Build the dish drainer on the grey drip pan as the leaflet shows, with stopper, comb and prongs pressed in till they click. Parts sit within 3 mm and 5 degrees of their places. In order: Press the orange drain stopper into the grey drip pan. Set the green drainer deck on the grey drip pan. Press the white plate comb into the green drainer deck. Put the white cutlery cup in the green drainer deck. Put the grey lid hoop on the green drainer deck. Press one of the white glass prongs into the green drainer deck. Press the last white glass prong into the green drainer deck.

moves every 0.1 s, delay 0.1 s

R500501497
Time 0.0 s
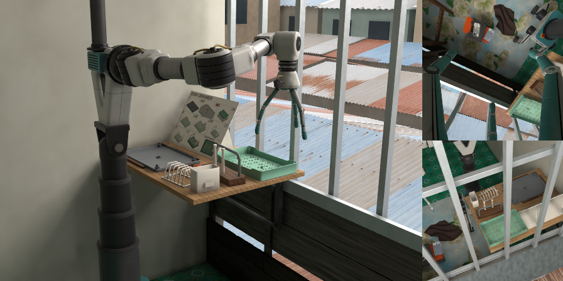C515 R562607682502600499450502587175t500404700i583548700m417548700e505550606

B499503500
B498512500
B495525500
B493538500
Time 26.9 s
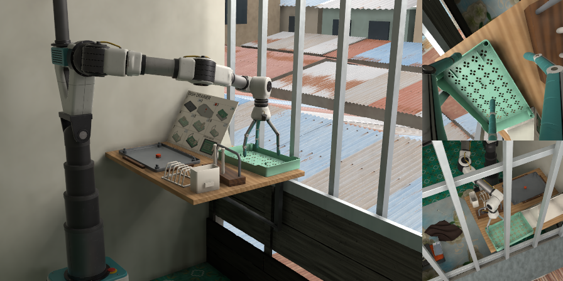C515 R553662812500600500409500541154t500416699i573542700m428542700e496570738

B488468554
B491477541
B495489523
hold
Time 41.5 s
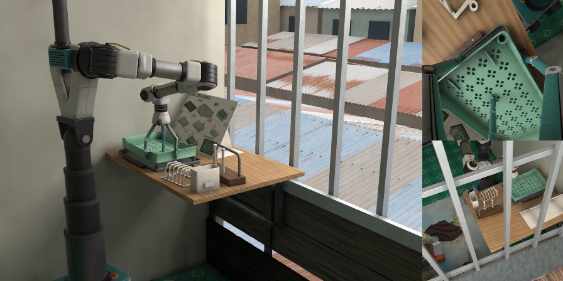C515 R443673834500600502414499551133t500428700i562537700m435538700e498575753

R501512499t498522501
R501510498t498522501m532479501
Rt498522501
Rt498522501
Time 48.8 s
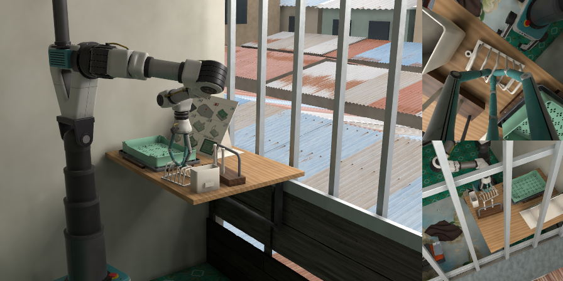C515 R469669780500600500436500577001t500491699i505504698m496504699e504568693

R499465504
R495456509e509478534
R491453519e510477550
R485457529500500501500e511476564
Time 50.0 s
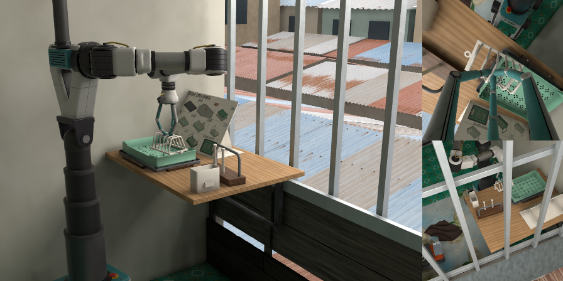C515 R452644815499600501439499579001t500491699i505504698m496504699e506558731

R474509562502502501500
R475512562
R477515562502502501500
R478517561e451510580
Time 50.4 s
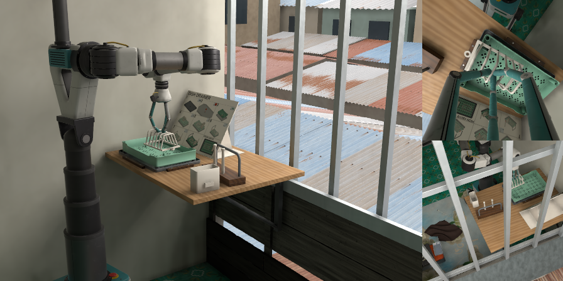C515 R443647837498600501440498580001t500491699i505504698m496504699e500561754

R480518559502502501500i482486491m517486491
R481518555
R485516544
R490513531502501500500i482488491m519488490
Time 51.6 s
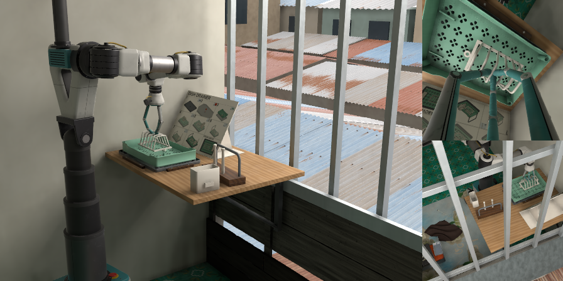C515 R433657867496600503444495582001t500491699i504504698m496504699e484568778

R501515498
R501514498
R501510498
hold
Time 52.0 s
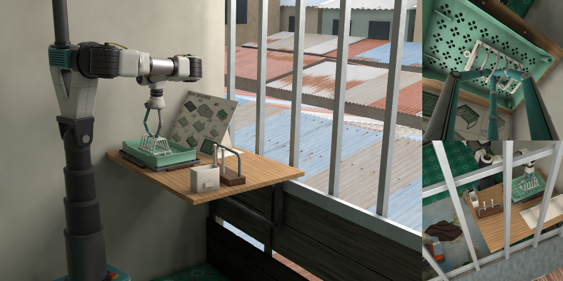C515 R433661867494600502444495583001t500491699i504504698m496504699e483571778

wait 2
Rt500509497i491494496m509494496
Rt500499500i500500501m500500501
Ri501500500m499500500
R501502498t500499500i501501500m499501500
Rt500499500i502501499m499501499
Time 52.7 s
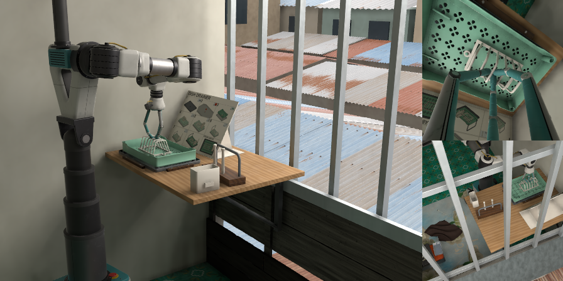C515 R433662867494600502444495583004t500489699i506505699m495505700e483571778

Rt500498499m498501499
Rt500495500i505502500m494502500
Rt500496500i505502501m493502500
Ri505501501
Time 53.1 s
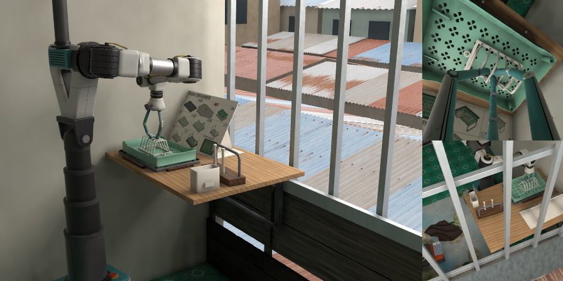C515 R433662867494600502444495583012t500485699i509507699m491507699e483572778

hold
R502498498
R502492498
R501489498500500499500
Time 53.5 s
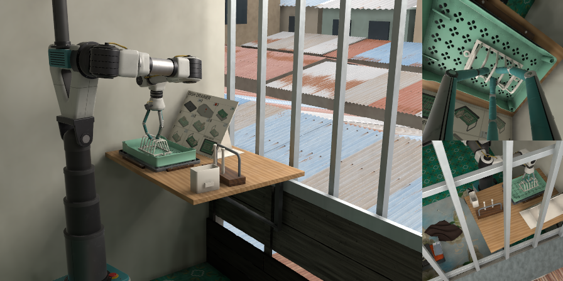C515 R433662867494600502444495583017t500484699i513507699m487508699e483572778

R501489498
R500493498499499498500e474492528
R500496498499498497500e473492529
R500499498499498497500
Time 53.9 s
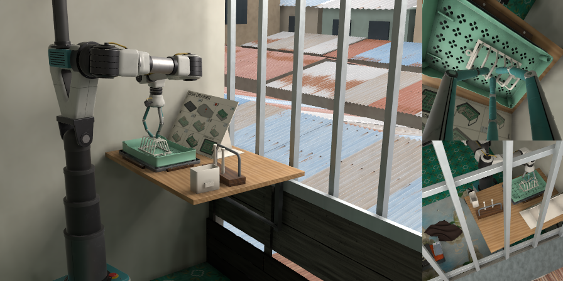C515 R433658867496600502444496583017t500484699i513507699m487508699e483569778

R500499498499498496500
hold
R501501498499499498500
hold
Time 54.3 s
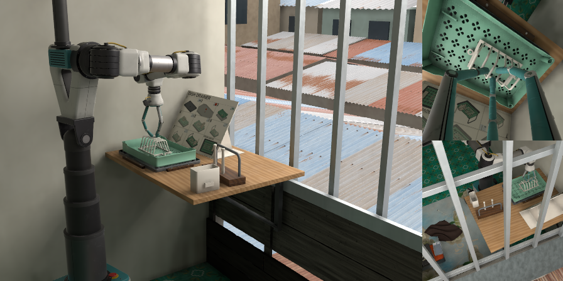C515 R433658867499600501442499582017t500484699i513507699m487508699e482567780

hold
Rt500504500i496498500m503498500
hold
Rt500504500i496498500
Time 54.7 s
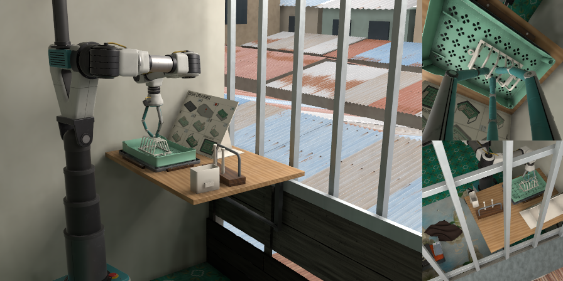C515 R433658867500600500442500581014t500486699i511506699m488507699e482567781

Rt500504500i496498500m503498500
Rt500504500i496498500m503498500
Rt500504500i496498500
Rt500504500i496498500m503498500
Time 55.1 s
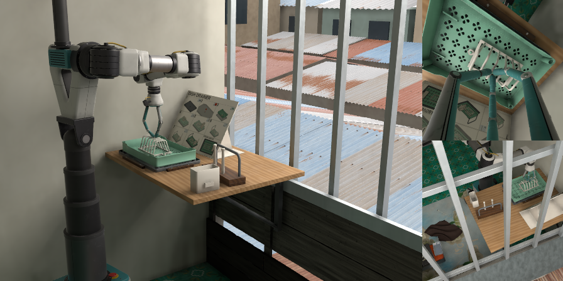C515 R433658867500600500442500581003t500492699i506504699m492505699e482567781

Rt500504500i497498500m503498500
Rt500505500i497498500m503498500
Rt500504500m504498500
R501503498t500502500m501499500
R501506498t500506498i492495497m506496498
R501510498i492494496m507496497
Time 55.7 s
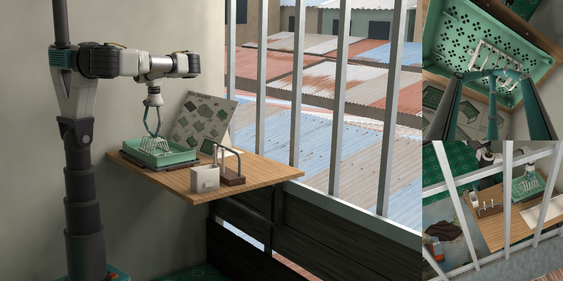C515 R433658867500600500442500581000t500495700i505504701m494504700e482567781

R501512498
R501513498
R502514498t500521491i474484486m524485487
R501515498t500535481i457473470m542475472
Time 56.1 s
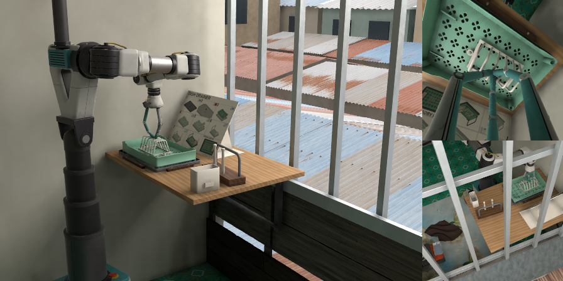C515 R433660867500600500442500581000t500495700i504504700m495504700e481568781

Rt500543475i447468459m551469461
R501513499
Rt500541477i449467460
hold
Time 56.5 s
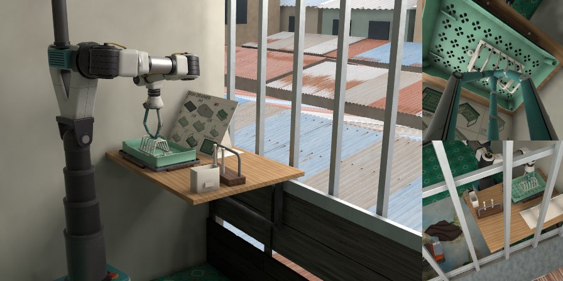C515 R433661866500600500442500581000t500498697i502505699m496505699e481569781

hold
R500506499
R500501499i450467461m549468462
R500500499t500529485i461474473m538475474
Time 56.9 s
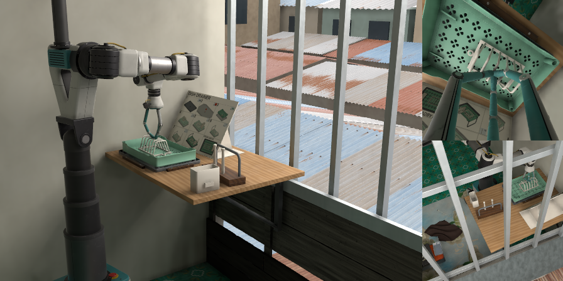C515 R433661866500600500442500581000t500498697i502505699m496505699e481569781

Rt500507497i487489492m514489492
Rt500491501i507500499m495500499
Rt500489502i509502500m493502500
Rt500488503
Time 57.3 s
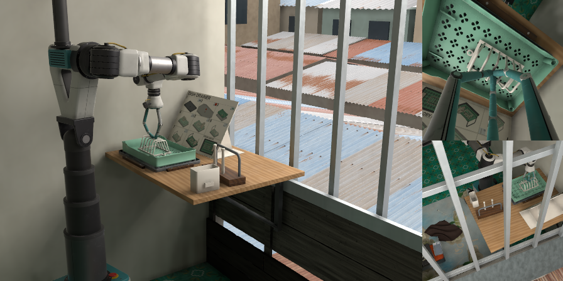C515 R432660867500600500442500581000t500494697i505504698m494504698e481569781

Rt500493502
Rt500499500
R502499498t500502499
R502492499
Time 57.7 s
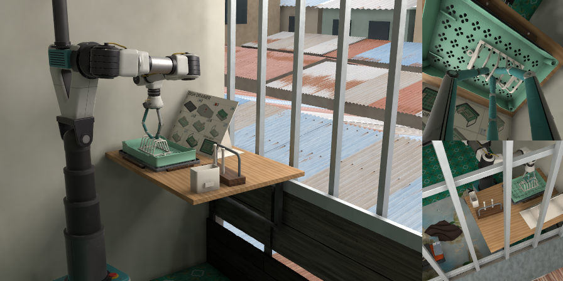C515 R433660867500600500442500581014t500485700i511507699m489507699e481569781

R502484498t500498500i503502500m496502500
R505479492t500491500i508505500m491504500
R509478483t500486500i513507500m487507500e491485511
R517481468500501500500t500484500i515508500m485508500e502485500
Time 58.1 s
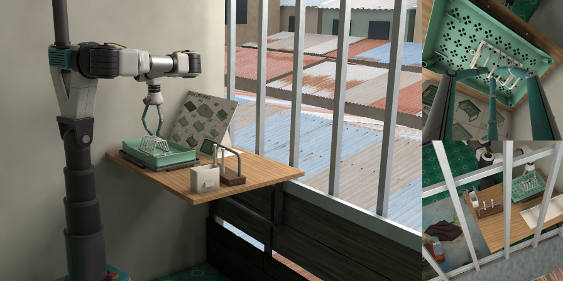C515 R433655866500600500442500581026t500480699i516510699m483510699e482567780

R525485455t500483500i516509500m485509500e511486489
R531492444500502500500t500483500i515509500m485509500
R534496440t500483500i515509500m485509500
R535500438t500488500i511506500m489507500
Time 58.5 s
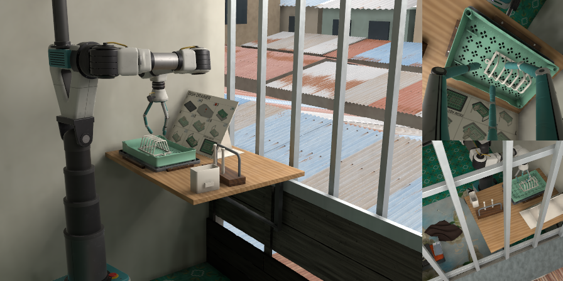C515 R441650851500600501443500582070t500458699i535521699m464521699e492562768

R535502437499501500500
R535504437499502500500e514494470
R535505437i501501500m499500500
R534505437499502500500
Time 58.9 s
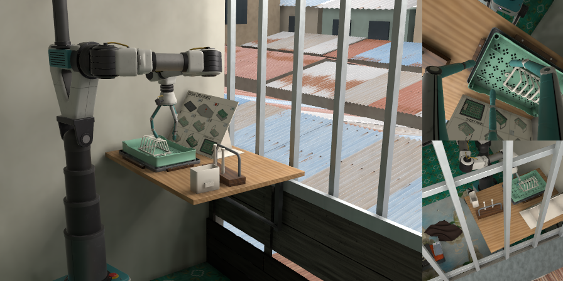C515 R452650830500600501445500583088t500449699i544525699m456526699e502561747

R534505437
R534505437499502501500
R535505437
R534506437e502495460
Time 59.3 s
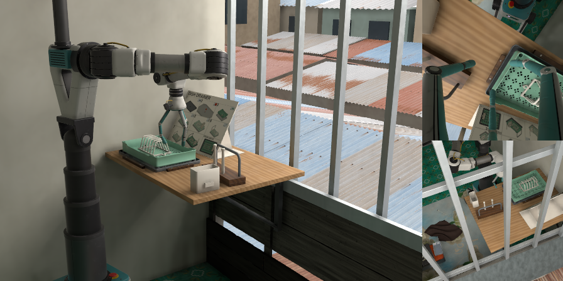C515 R463651809500600501446500584089t500449699i544526699m456525699e507561724

R534506437500501500500e499494459
R534506438500502500500e496494459
R534507438
R534507438499502500500
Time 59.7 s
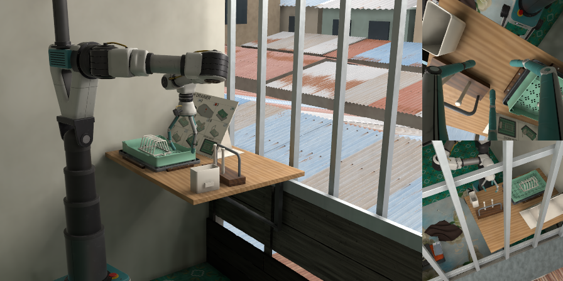C515 R475653787500600501448499585089t500449699i544526699m456525699e506560698

R534507438
R533507440
R531507444500501500500
R524508455
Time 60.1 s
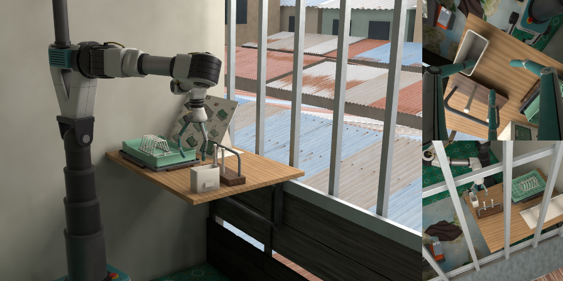C515 R486654766500600500449500586089t500449699i544526699m456525699e499560674

R517507467500501500500
R510506482
hold
R502502497
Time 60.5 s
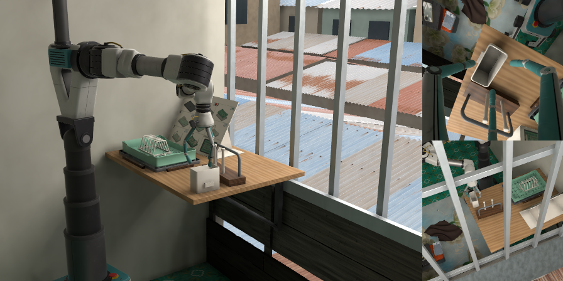C515 R491656756500600501450499586089t500449699i544526699m456525699e492560662

hold
hold
hold
R501508500
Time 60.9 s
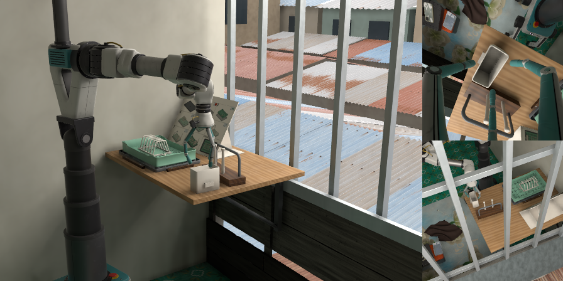C515 R492656755500600500450500586089t500449699i544526699m456525699e491560662

R500515500
R500521500
R500523500t500503500i498498500m503499500
R501522500i497498500m504498500
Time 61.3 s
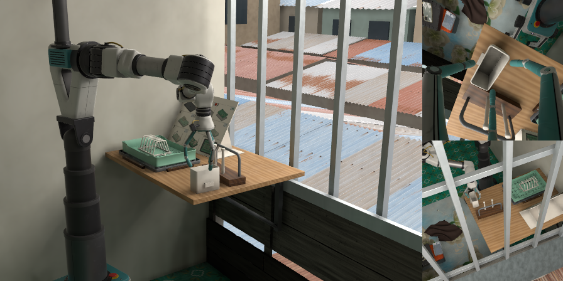C515 R492661755500600500450500586089t500449699i544526699m456525699e492561663

R500520499t500508499i490494499m510494499
R500514499t500502500i497499500m502499500
Rt500506500i493496500m506496500
R500504499t500499501i503501501m497502501
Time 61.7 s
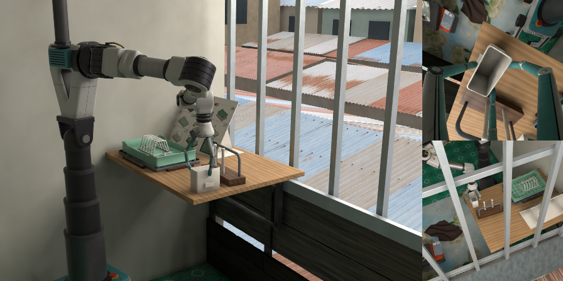C515 R492666756500600500450500586075t500454699i538522699m462522699e493562665

Rt500502500i498499500m502499500
Rt500499500i496497500m499500500
Ri496497500
Ri496497500
Rt500507499i496497499m506496499
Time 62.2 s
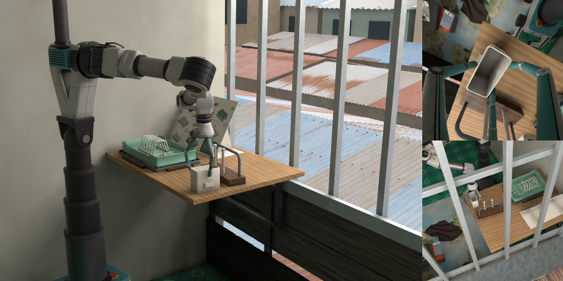C515 R492667756500600500450500586073t500454699i535520700m463522699e493563665

Rt500513499i490494498m513492498
Rt500517498i485491497m518489497
Ri486489497m514490498
Rt500518497i487486496m511489497
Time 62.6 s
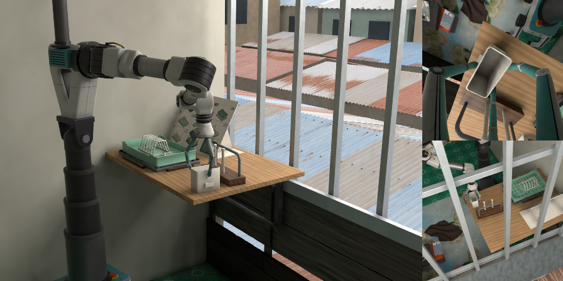C515 R492667756500600500450500586064t500457699i530521699m470520699e493563665

Rt500517497i492487497m508487497
Ri493486498m507487498
Rm506486498
Ri494486498
R500497500
